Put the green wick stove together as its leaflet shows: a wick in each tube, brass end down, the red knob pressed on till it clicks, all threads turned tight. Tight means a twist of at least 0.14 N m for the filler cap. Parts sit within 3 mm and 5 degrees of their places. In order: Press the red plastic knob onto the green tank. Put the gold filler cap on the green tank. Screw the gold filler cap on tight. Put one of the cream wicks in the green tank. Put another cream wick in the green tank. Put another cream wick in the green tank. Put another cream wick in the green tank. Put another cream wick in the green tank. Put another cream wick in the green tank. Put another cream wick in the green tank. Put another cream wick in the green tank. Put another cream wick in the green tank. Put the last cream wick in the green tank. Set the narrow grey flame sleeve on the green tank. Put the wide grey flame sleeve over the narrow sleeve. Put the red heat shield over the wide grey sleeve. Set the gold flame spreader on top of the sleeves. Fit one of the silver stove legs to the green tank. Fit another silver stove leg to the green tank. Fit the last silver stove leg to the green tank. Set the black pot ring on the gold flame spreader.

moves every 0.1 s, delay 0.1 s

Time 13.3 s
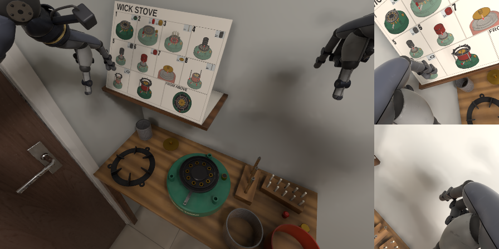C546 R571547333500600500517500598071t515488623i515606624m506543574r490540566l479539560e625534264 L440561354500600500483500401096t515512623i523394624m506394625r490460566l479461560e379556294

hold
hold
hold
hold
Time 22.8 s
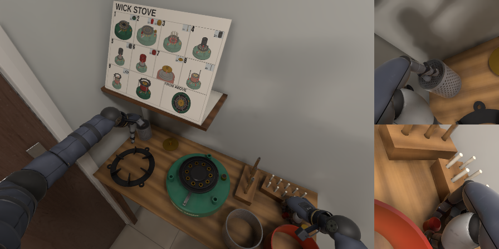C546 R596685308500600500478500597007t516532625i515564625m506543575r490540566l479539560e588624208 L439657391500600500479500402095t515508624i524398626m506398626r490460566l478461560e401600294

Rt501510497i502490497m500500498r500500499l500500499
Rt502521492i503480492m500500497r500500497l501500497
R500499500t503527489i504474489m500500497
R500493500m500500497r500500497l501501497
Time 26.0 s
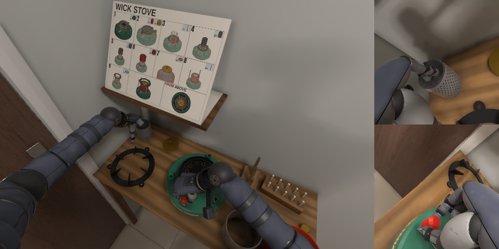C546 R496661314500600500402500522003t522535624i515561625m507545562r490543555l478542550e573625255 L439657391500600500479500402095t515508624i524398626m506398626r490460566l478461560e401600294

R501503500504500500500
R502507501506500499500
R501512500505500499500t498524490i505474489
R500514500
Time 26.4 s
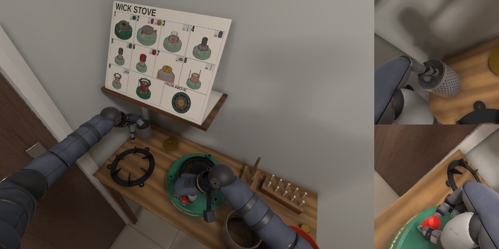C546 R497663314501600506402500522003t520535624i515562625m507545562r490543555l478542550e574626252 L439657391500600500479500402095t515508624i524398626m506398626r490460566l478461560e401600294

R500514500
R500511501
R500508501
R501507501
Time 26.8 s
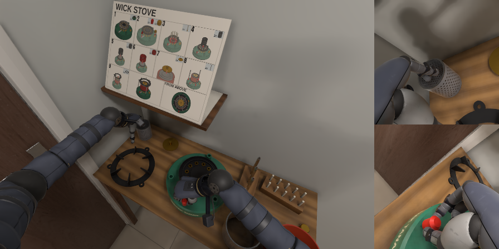C546 R496667315501600507402499522004t519534624i515561625m507545562r490543555l478542550e574626252 L439656391500600500479500402095t515508624i524398626m506398626r490460566l478461560e401600295

R501503501
R501499501t498525490
R501499501
hold
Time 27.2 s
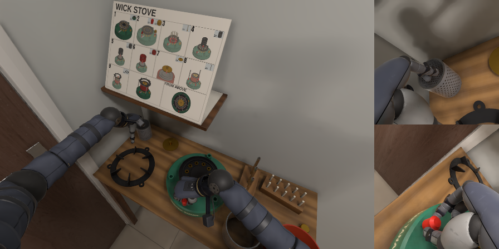C546 R497666314501600506402500522004t519534624i515561625m507545562r490543555l478542550e574626251 L439657391500600500479500402095t515508624i524398626m506398626r490460566l478461560e401600294

hold
R500505501501500500500
R500510501502500500500
R501510500
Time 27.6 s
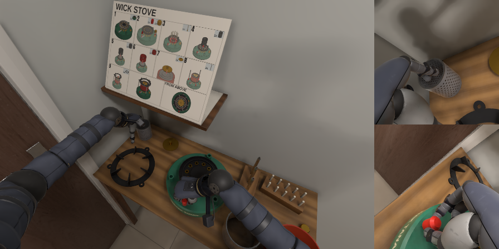C546 R496667314501600507402499522004t518534624i516561625m507545562r490543555l478542550e574626251 L439656391500600500479500402095t515508624i524398626m506398626r490460566l478461560e401600295

R501508501t498525489
R501503501
R501499501
R501498501
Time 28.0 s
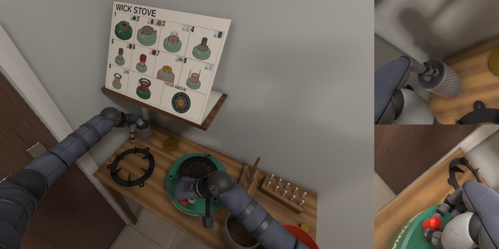C546 R496666314501600508402499522004t516534624i516561625m507545562r490543555l478542550e574626251 L439657391500600500479500402095t515508624i524398626m506398626r490460566l478461560e401600295

hold
hold
hold
R501503502501501501500
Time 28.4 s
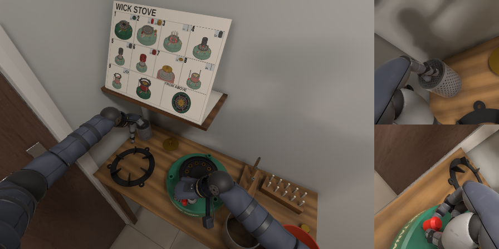C546 R496666314501600508402499522004t515534624i516561625m507545562r490543555l478542550e574626251 L439657391500600500479500402095t515508624i524398626m506398626r490460566l478461560e401600294

R501506502
R502509502502500501500
R502511502
R502511502500500500500
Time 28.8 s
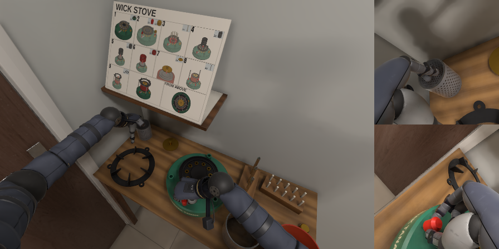C546 R496667314499599510402496522004t515533623i516560624m507545562r490543555l478542550e575627250 L439656391500600500479500402095t515508624i524398626m506398626r490460566l478461560e401600295

R502510502t504526490
R502503502
R501497502
R501497502
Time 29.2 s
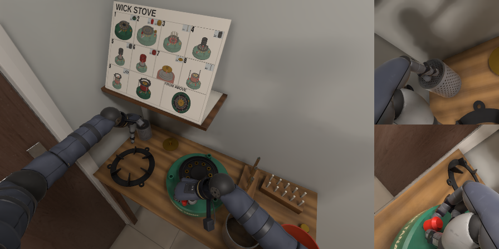C546 R496667314499599510402496522004t515533624i516560624m507545562r490543555l478542550e575626250 L439657391500600500479500402095t515508624i524398626m506398626r490460566l478461560e401600295

hold
hold
hold
R500500500
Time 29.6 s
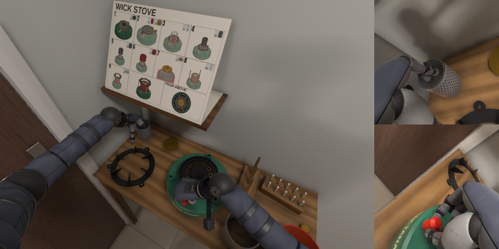C546 R496667314499600510402497522004t515533624i516560625m507545562r490543555l478542550e575626250 L439657391500600500479500402095t515508624i524398626m506398626r490460566l478461560e401600294

hold
Rt502527489
hold
Rt502523491i504479491
Rt501510497i502491497
Rt501500500i500501500
Rt500498500i499502500
Rt500497500i499503500
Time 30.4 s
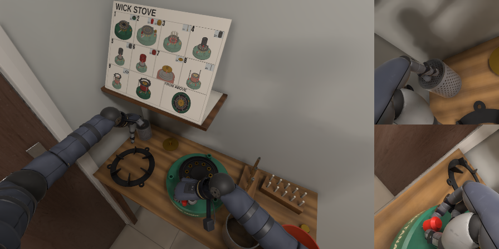C546 R496667314499600510403497522007t515532624i516562625m507545562r490543555l478542550e575626249 L439657391500600500479500402095t515508624i524398626m506398626r490460566l478461560e401600294

Rt500496500i500503500
Rt500492500i500507500m500499504r500498504l500498503
Rt500494500i500505500m500499506l500499503
Rm500500506r500498507l501498505
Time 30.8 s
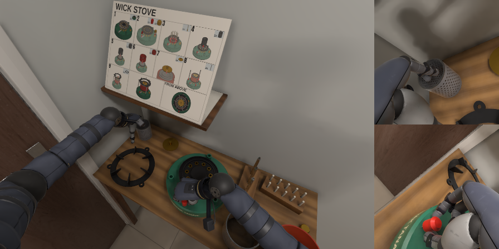C546 R496667314499600510403497522015t515526624i516568625m507544565r490542558l478541552e575626249 L439657391500600500479500402095t515508624i524398626m506398626r490460566l478461560e401600294

Rm500500506r500500504l501499503
Ri500501500m500500505r500500502l501498503
R501495501m500499504r500500502l501499503
R501489501m500500502
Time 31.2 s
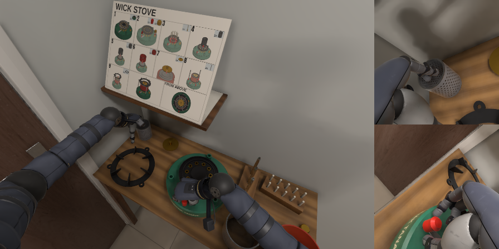C546 R496667314499600510402497522018t515524624i516570625m507544572r490541562l479539556e575626250 L439657391500600500479500402095t515508624i524398626m506398626r490460566l478461560e401600294

R501485501m500500502r500500502
R500487501r500500502l500500501
R500491500l500500501
Rr500499501
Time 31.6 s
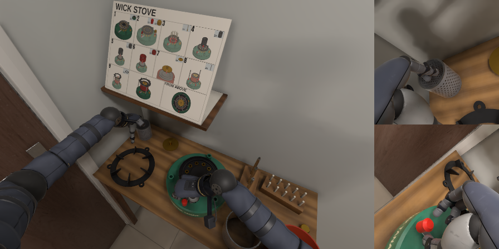C546 R496661314499600510403497522018t515523624i516570625m507544574r490541565l479539559e575626251 L439657391500600500479500402095t515508624i524398626m506398626r490460566l478461560e401600294

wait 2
Rt500499501i499501501
Rt500493502i500508502m499500507
Rt500482502i501518502m498506527
Rt500472499i504525500m498532545
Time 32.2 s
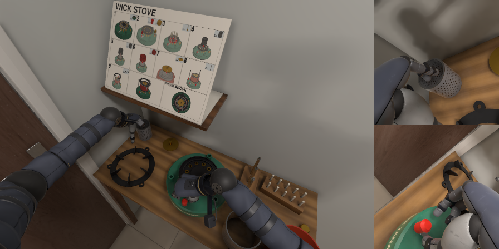C546 R496661314499600510403497522025t515519626i515576627m506543579r490540566l479539559e576626251 L439657391500600500479500402095t515508624i524398626m506398626r490460566l478461560e401600294

Rt500472497i506525497m499554540
Ri506517497m501553521
Ri505508498m503532504
Rm502514500
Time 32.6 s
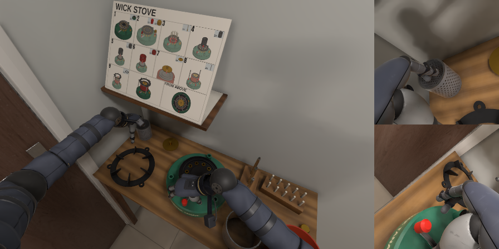C546 R496661314499600510403497522096t515489623i522605624m505598626r490540566l479539559e576626251 L439657391500600500479500402095t515508624i524398626m506398626r490460566l478461560e401600294

hold
R502498500t500506501i500491501m500492500
R506493499500502500500t500511501i500484501m500488500
R515489498500504500500t500515501m500489500
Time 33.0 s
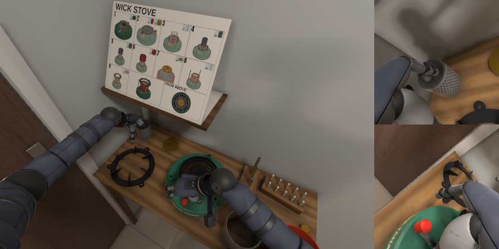C546 R498659314499600510403497523088t515494624i524596625m506598625r490540566l479539559e576626251 L439657391500600500479500402095t515508624i524398626m506398626r490460566l478461560e401600294

R530488495500506501500t500513500i500488500m500488500
R544489493499508501500t500512500i500488500m500488500
R552491492498510501500t500513500i500488500m500488500
R555493493499511500500t500512500i500495500m500488500
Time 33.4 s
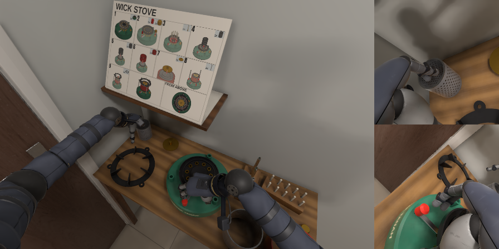C546 R511655312499600509405496532060t515508624i524582625m506585626r490540566l479539559e589623243 L439657391500600500479500402095t515508624i524398626m506398626r490460566l478461560e401600294

R555494494499512500500t500504500i500496500m500495500e533489471
R555495494498512500500t500503500m500496500e531486471
R556497494498511500500t500501500e531483471
R556499495499511500500t501510499i500495500m500494499r500500499l500501499
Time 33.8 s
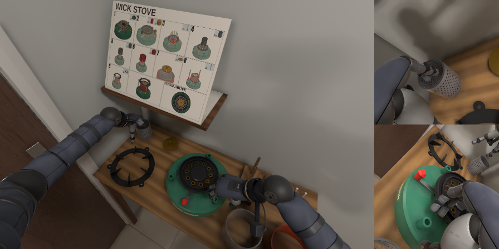C546 R535653309500600507412496548045t515516624i524576625m506577626r490540566l479539559e603617230 L439657391500600500479500402095t515508624i524398626m506398626r490460566l478461560e401600294

R556500494499512500500t500501500i500499500m500499500r500500501l500500501
R556501494498513500500t500499500r500500501l500500501
R556504494498513500500
R556507494499513500500
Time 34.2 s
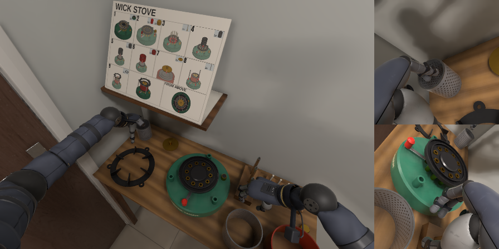C546 R559653307500600505423497563041t515519624i524575625m506575625r490540566l479539560e614607219 L439657391500600500479500402095t515508624i524398626m506398626r490460566l478461560e401600294

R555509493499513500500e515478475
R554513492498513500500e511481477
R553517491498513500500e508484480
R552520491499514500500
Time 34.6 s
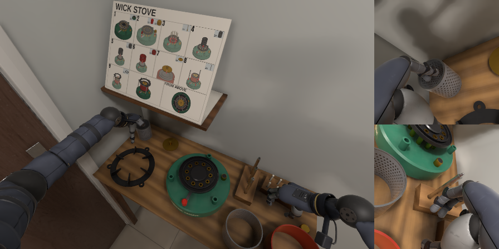C546 R585658303500600503438498578042t515518624i524575625m506575626r490540566l479539560e620598209 L439657391500600500479500402095t515508624i524398626m506398626r490460566l478461560e401600294

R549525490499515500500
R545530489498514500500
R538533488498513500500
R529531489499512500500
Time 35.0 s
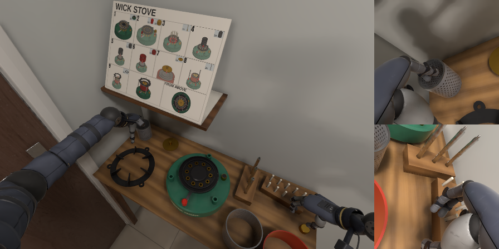C546 R603669299500600501453499589042t515518624i524575625m506575626r490540566l479539560e619597203 L439657391500600500479500402095t515508624i524398626m506398626r490460566l478461560e401600294

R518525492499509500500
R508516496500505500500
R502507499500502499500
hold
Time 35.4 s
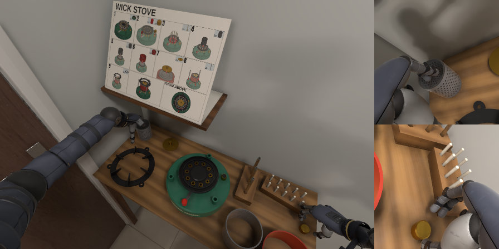C546 R609678297499600500464500593042t515518624i524575625m506575626r490540566l479539560e617600202 L439657391500600500479500402095t515508624i524398626m506398626r490460566l478461560e401600294

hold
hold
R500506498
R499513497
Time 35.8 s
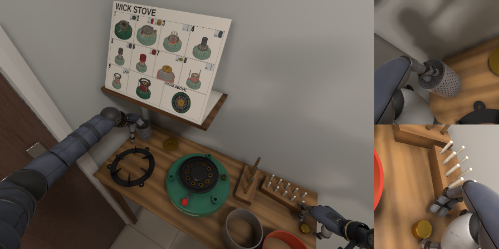C546 R609678297500600500464500593042t515518624i524575625m506575626r490540566l479539560e617600202 L439657391500600500479500402095t515508624i524398626m506398626r490460566l478461560e401600294

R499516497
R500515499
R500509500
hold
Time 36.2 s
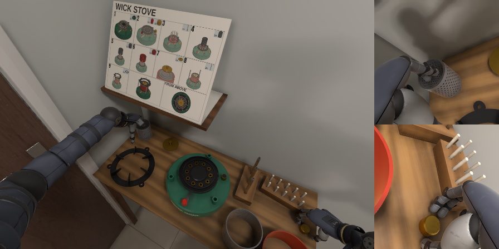C546 R609684296500600500464500593042t515518624i524575625m506575626r490540566l479539560e615603203 L439657391500600500479500402095t515508624i524398626m506398626r490460566l478461560e401600294

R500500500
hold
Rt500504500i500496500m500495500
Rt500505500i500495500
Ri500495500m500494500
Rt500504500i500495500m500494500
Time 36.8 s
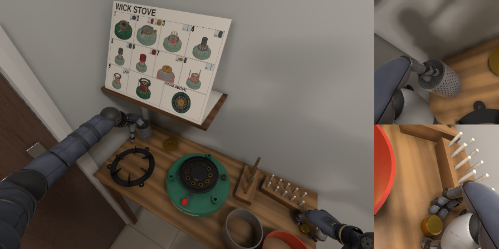C546 R609685296500600500464500593034t515522624i524571625m506571626r490540566l479539560e615603203 L439657391500600500479500402095t515508624i524398626m506398626r490460566l478461560e401600294

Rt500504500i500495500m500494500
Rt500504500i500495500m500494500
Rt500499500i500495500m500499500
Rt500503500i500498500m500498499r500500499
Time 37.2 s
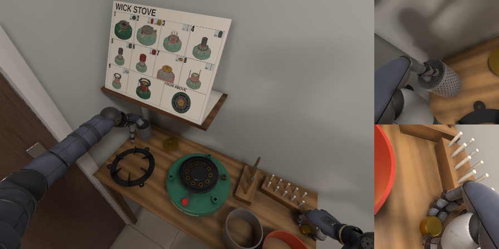C546 R609685296500600500464500593027t515524625i524566626m506565626r490540566l479539560e615603203 L439657391500600500479500402095t515508624i524398626m506398626r490460566l478461560e401600294

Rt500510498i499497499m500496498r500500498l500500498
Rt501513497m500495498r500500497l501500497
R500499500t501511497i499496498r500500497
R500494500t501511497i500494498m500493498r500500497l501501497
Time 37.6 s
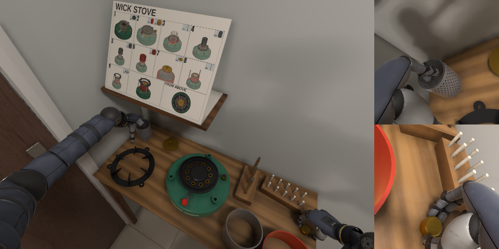C546 R609685296500600500464500593025t515525624i523566626m506565626r490540564l479539558e615603203 L439657391500600500479500402095t515508624i524398626m506398626r490460566l478461560e401600294

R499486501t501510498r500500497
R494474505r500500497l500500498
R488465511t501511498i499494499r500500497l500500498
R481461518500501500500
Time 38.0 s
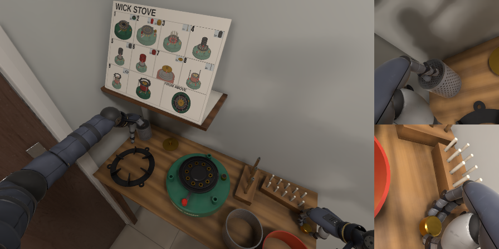C546 R607677297500600500464500593024t515525624i524565625m506564626r490540560l479539555e617599202 L439657391500600500479500402095t515508624i524398626m506398626r490460566l478461560e401600294

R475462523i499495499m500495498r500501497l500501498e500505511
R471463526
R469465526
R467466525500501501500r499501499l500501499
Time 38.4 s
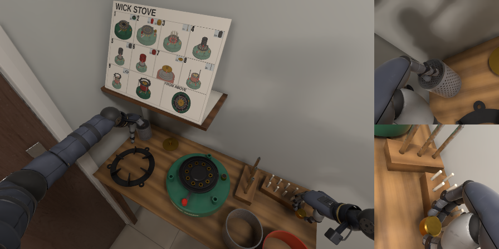C546 R597661307500600500465500594024t515525624i524565625m507564626r490541557l479540552e617602209 L439657391500600500479500402095t515508624i524398626m506398626r490460566l478461560e401600294

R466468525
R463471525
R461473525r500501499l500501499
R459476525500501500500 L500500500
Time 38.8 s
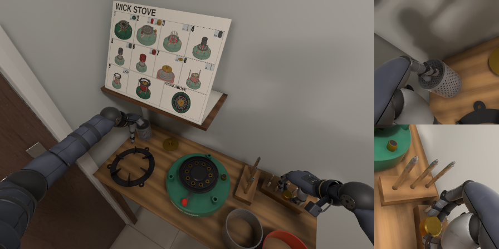C546 R581648318500600500466500594024t515525624i524565625m507564626r490541557l478541552e613609222 L439656391500600500479500402095t515508624i524398626m506398626r490460566l478461560e401600294

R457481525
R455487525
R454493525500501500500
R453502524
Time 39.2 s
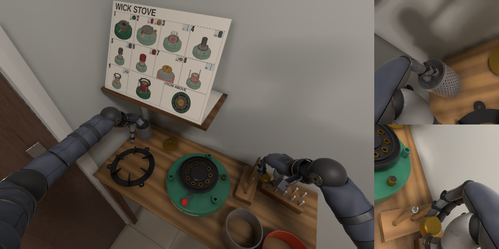C546 R563641328500600500467500594024t515525624i524565625m507564626r490542556l478542551e603616239 L439656391500600500479500402095t515508624i524398626m506398626r490460566l478461560e401600294

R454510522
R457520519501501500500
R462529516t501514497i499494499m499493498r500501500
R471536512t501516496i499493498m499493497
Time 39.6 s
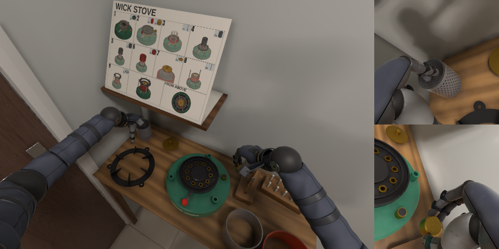C546 R544647337500600500468500595024t515525624i524565625m507564626r490542556l478542551e589622249 L439657391500600500479500402095t515508624i524398626m506398626r490460566l478461560e401600294

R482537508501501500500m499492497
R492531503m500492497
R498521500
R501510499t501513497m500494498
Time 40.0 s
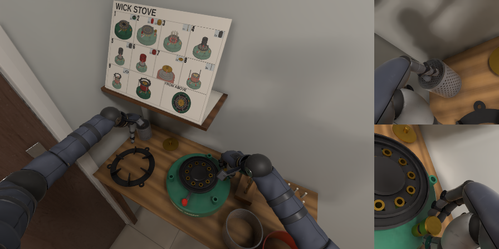C546 R537660340500600500469500595024t515525624i524565625m506564625r490543556l478542551e583624248 L439657391500600500479500402095t515508624i524398626m506398626r490460566l478461560e401600294

R501503499t501511497i499495498m500495498
hold
hold
R500503501500500498500
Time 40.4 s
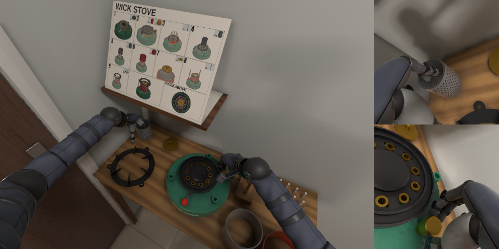C546 R537662340500600500469500595024t515525624i524565625m506564625r490543556l478542551e583624248 L439657391500600500479500402095t515508624i524398626m506398626r490460566l478461560e401600294

R499507501500500496500
R498509501
R499508501
R500505500
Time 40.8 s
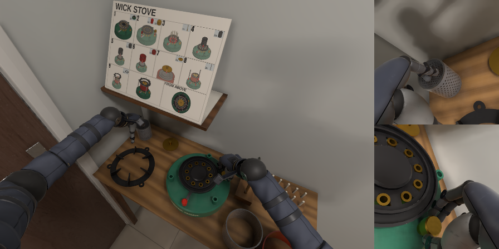C546 R537665341504600500469501595024t515525624i524565625m506564625r490543556l478542551e582625248 L439657391500600500479500402095t515508624i524398626m506398626r490460566l478461560e401600294

hold
hold
R500500500501516500500
R500500500501532500500e470511492
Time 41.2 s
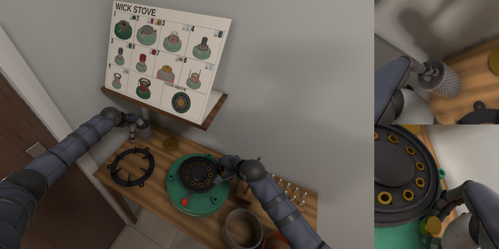C546 R537666341504600500471501596024t516525624i524565625m506564625r490543556l478542551e579626247 L439656391500600500479500402095t515508624i524398626m506398626r490460566l478461560e401600294

R500500499501539500500t502513497e477506501
R499500500501537500500t502514497i498494499m500494498e490499511
R500500500501524500500t503515497i498493499m500492498e496498511
R500499500501510499500i498492498m500492497
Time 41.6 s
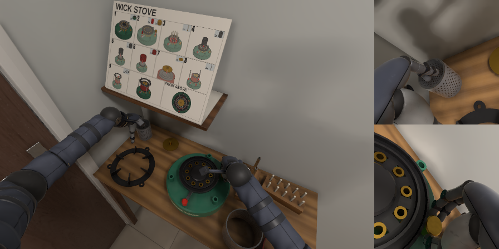C546 R537666340503600500525499597024t515525624i524565625m506564626r490543556l478542551e573627249 L439657391500600500479500402095t515508624i524398626m506398626r490460566l478461560e401600294

Rt503516496
Rt502514497i499494499m499494498
Rt502509498i499496499m500496498
Rt501503500i500499500m500499500
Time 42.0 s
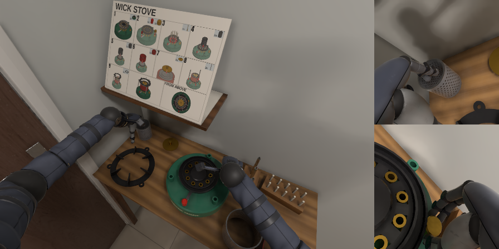C546 R537666340504600500527498596026t515524625i524565626m506565626r490543556l478542551e573627249 L439656391500600500479500402095t515508624i524398626m506398626r490460566l478461560e401600294

R500500500t500499500i500501500m501501500
Rt500498500i500502500m500502500
Rt500497500i500503500m500503500
Rt500496500i500504500m500504500
Rt500497500
Rt500501500i500503500m500504500r500499502l501498502
